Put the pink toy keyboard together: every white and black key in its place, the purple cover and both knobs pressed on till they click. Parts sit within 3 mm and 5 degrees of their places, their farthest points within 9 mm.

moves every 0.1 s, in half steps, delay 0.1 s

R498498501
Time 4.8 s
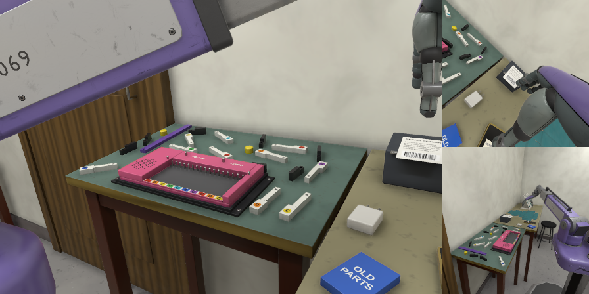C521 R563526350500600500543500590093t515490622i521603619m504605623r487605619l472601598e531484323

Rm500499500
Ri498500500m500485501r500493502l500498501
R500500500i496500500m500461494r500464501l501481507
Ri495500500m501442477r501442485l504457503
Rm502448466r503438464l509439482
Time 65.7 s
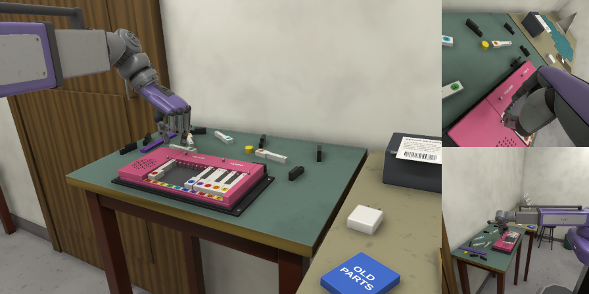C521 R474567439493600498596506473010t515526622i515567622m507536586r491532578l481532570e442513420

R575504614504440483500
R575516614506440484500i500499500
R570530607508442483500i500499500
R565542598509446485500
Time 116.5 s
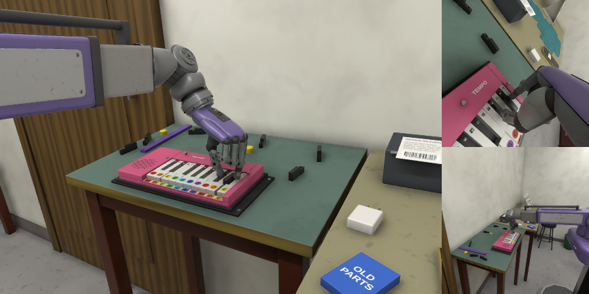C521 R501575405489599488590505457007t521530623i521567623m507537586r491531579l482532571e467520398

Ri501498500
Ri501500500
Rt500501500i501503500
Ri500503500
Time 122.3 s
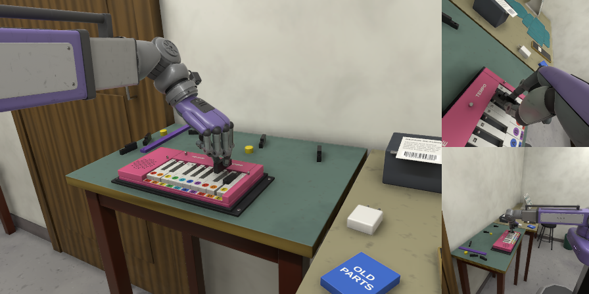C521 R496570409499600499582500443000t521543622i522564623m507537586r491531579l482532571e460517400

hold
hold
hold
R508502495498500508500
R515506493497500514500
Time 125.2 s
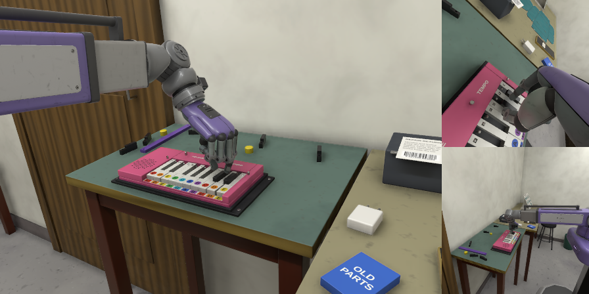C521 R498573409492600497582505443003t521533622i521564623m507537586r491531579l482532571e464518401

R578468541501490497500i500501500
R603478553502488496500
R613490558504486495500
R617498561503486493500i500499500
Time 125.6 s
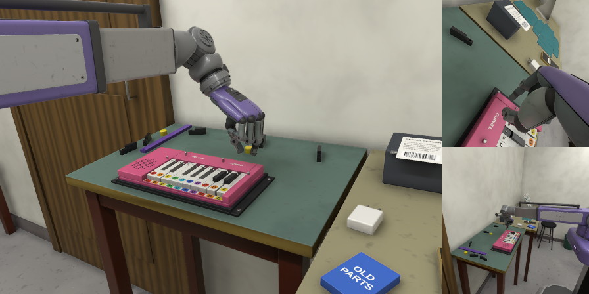C521 R514568418494600498586504449003t521533622i521565623m507537586r491531579l482532571e475514408

R621498563503486493500
R620504561503486493500
R618510562504486495500i500501500
R609522556504486495500
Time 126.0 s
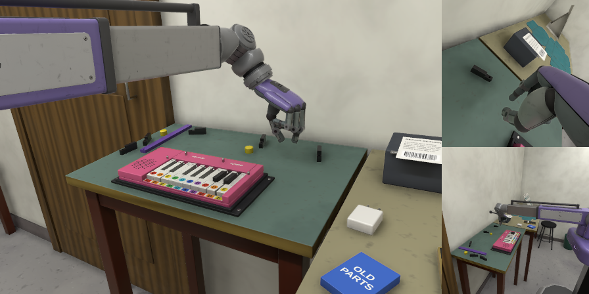C521 R538569431497600498591502458002t521533622i521563623m507537586r491532579l482532571e495515419

R596532550504488495500
R566530534502492496500i500499500
R535522518502496496500
R513510506i500499500
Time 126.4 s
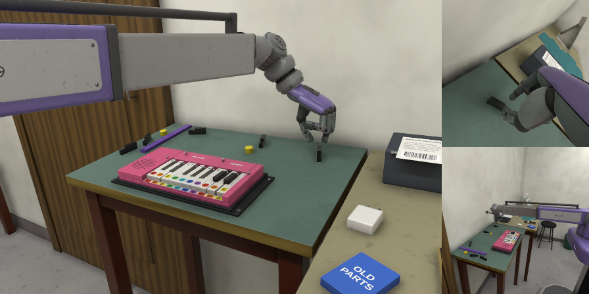C521 R556574440499600499593501464002t521533622i521564623m507537586r491532579l482532571e512521427

R503502501i500501500
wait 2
Ri500499500
R499500498500496500500t494497500i494503500
R498506501500488500500i494502500
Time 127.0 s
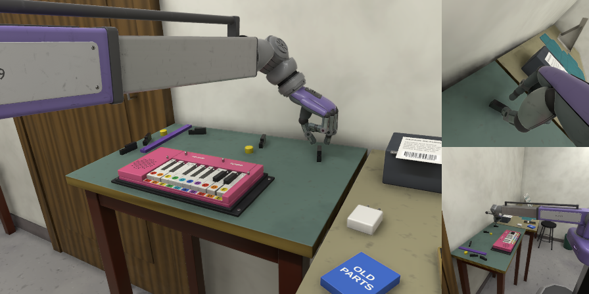C521 R557575441500600500593500464003t521533622i521565623m507537586r491532579l482532571e513522428

R498514504500484500500i495501500
R498522504502486499500i499499500
R498524501502490499500t500504499m500499500r500500499l501500500
R499520498t500499500
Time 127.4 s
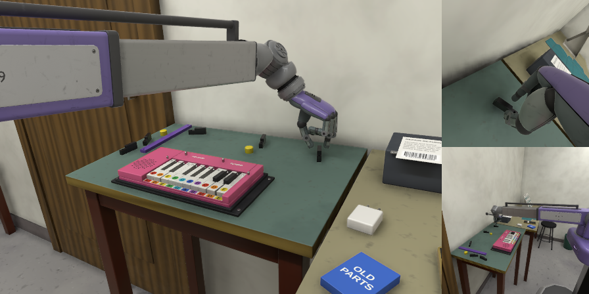C521 R556578442500600500596500473006t515530622i515566623m507537586r491532579l482532571e512525426

R499510498500498500500t500499500
R499502498
hold
hold
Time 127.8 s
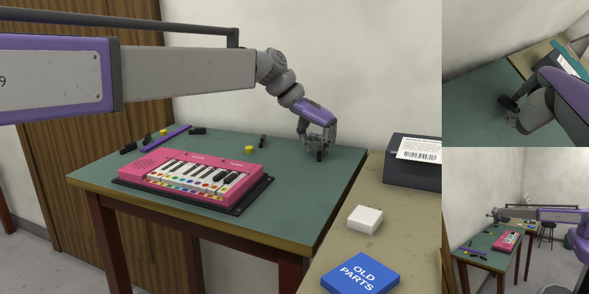C521 R556581442500600500597500475006t515530622i516565623m507536587r491532578l482532570e512528426

R501498497
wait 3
Rt503507500i502493499
hold
Rt502507500i502493499
Rt502507500i502494499
Rt502509499i502493499
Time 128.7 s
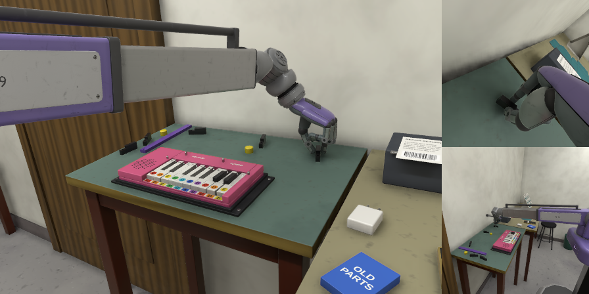C521 R556581442500600500597500475000t517536622i517559622m507536586r491532578l482532570e512528426

Rt502511497
Rt501513496i501493498
Rt501513496
Rt501513496i501493498
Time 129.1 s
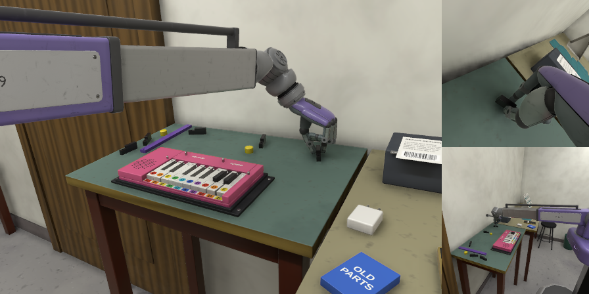C521 R556581442500600500597500475000t518538623i519559622m507536586r491532578l482532570e512528426

hold
hold
hold
R501488497
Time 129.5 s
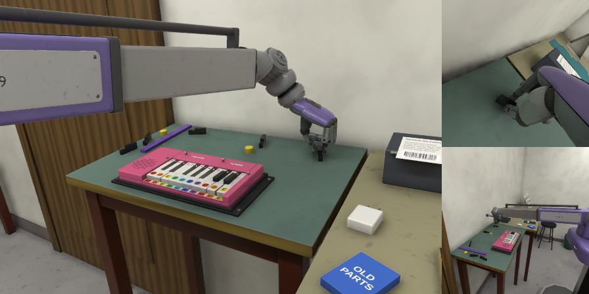C521 R556581442500600500597500475000t518541623i521561622m506536587r491532578l482532570e512528426

R498476497500498500500
R490454495500490500500
R479438492500480500500
R459440488500460500500
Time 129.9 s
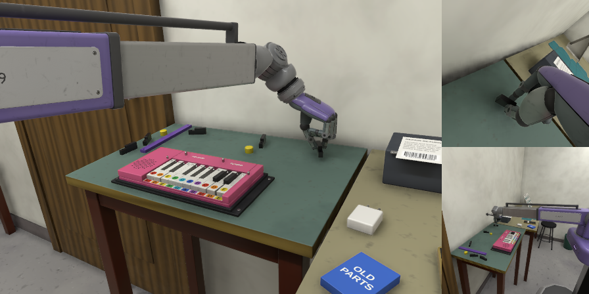C521 R556577441500600500597500478000t518541623i521561622m506536587r491532578l482532570e511524425

R441456485501442502500
R429476481501430502500
R424490482503426501500
R424496482503424501500
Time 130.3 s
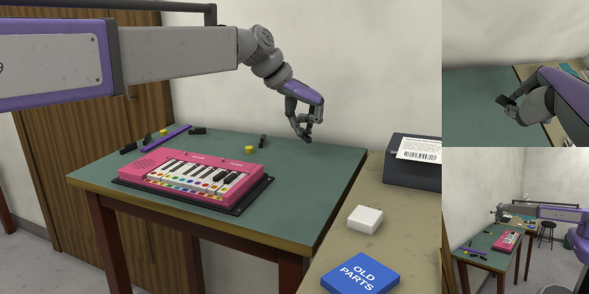C521 R545568439499600500599501514000t518541623i521561622m506536587r491532578l482532570e502516412

R423498480503422501500
R423498480501422502500
R423500480501422502500
R424500482501424502500
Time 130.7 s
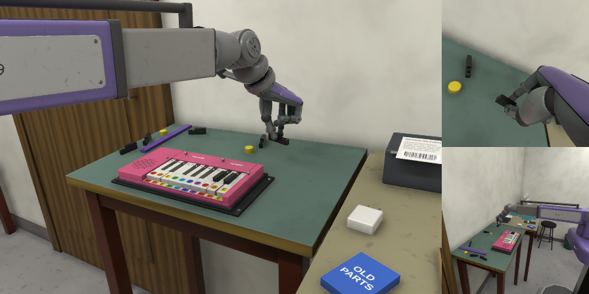C521 R529568435500600500578500563000t518541623i521561622m506536587r491532578l482532570e493515396

R423500483502422503500
R423500483500422504500
R424500482500422504500
R422500481499422503500
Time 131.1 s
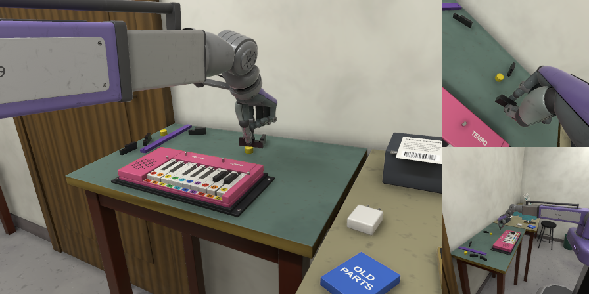C521 R514568432499600500535501594000t518541623i521561622m506536587r491532578l482532570e491515386

R422500481499422503500
R422500481499422503500
R423500483500422504500
R423500483499422506500
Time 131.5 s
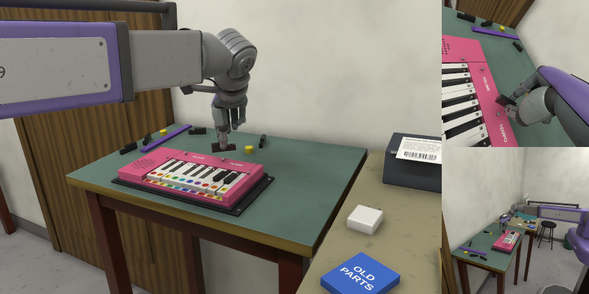C521 R499568428500600499482501598000t518541623i521561622m506536587r491532578l482532570e490515384

R423500483498422504500
R428506484498428504500
R436514486499436503500
R458518489499456503500
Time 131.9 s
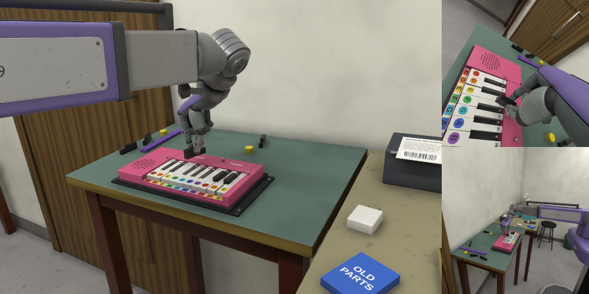C521 R483568424500600498435501576000t518541623i521561622m506536587r491532578l482532570e487515388

R476516492498474501500
hold
hold
hold
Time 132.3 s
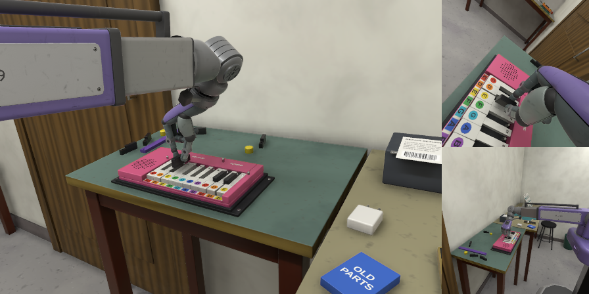C521 R477571423500600498420501559000t518541623i521561622m506536587r491532578l482532570e485518392

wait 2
R499500498
R497500499
hold
R500498500
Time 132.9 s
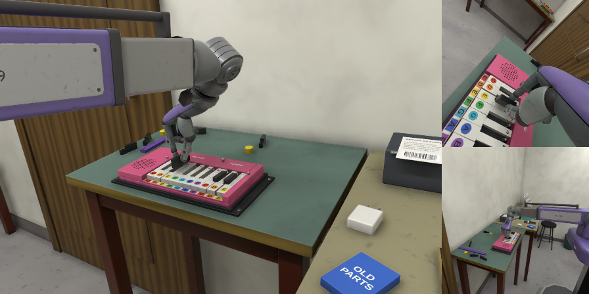C521 R477571423500600497420501560000t518541623i521561622m506536587r491532578l482532570e485518392

hold
hold
R494502502500502500500
R489508505499504498500
R489510505499504498500
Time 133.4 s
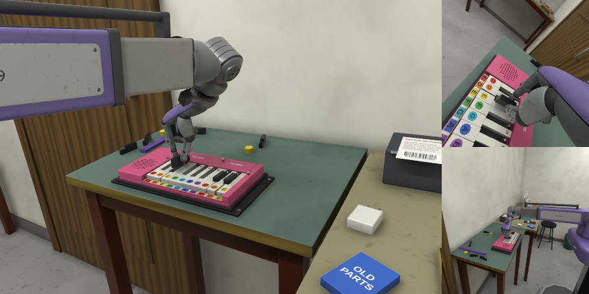C521 R477572423500600497420501560000t518541623i521561622m506536587r491532578l482532570e485518392

R495508503
R500506500
R499504498
R499506498
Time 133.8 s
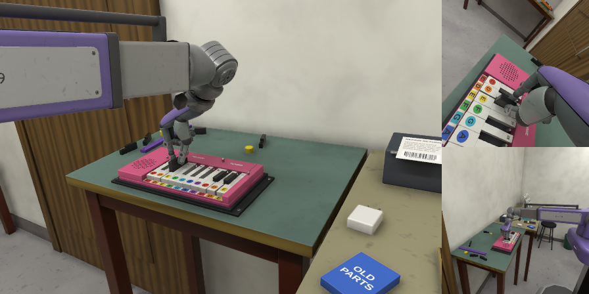C521 R475574424500600497421502561000t518541623i521561622m506536587r491532578l482532570e483520393

R500506500
R502504499
hold
hold
